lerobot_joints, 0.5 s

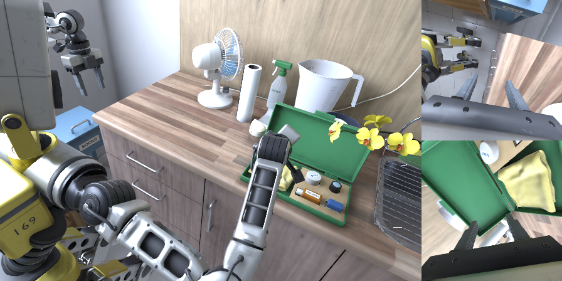R joints 144 100 -113 108 -96 62 120, 462 -481 137, 86 5 -50, -48 36 -80, 62. L joints 152 44 -116 109 -40 91 -33, 328 159 162, 0 -13 -99, 100 0 0, 60. Torso joints 268. Base. Camera -138 -557 573, 69 36 -62, 51 -86 7
{"right_j1.pos": 144.2, "right_j2.pos": 99.7, "right_j3.pos": -113.3, "right_j4.pos": 108.3, "right_j5.pos": -95.6, "right_j6.pos": 61.8, "right_j7.pos": 120.4, "right_grip.pos": 56, "left_j1.pos": 152.2, "left_j2.pos": 44.4, "left_j3.pos": -116.0, "left_j4.pos": 108.7, "left_j5.pos": -40.0, "left_j6.pos": 91.0, "left_j7.pos": -32.7, "left_grip.pos": 55, "t1.pos": 268.2, "forward.pos": 0.0, "left.pos": 0.0, "turn_left.pos": 0.0}

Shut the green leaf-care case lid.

{"right_j1.pos": 143.9, "right_j2.pos": 101.1, "right_j3.pos": -116.9, "right_j4.pos": 106.0, "right_j5.pos": -100.1, "right_j6.pos": 43.6, "right_j7.pos": 154.8, "right_grip.pos": 69, "left_j1.pos": 152.1, "left_j2.pos": 44.4, "left_j3.pos": -116.0, "left_j4.pos": 108.7, "left_j5.pos": -40.0, "left_j6.pos": 91.0, "left_j7.pos": -32.8, "left_grip.pos": 55, "t1.pos": 268.4, "forward.pos": 0.1, "left.pos": 0.0, "turn_left.pos": 0.0}
